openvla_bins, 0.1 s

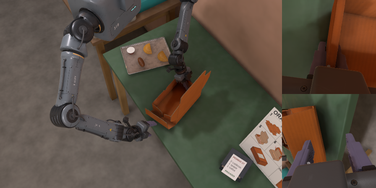R 53 184 1698, 60 -3 80, -39 86 33, 60. L 283 -40 1888, 42 72 55, -65 66 -36, 14. Base. Camera 1618, -7 -53 -85

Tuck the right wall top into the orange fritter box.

128 128 128 128 128 128 163 128 128 128 128 128 128 31 128 128 128
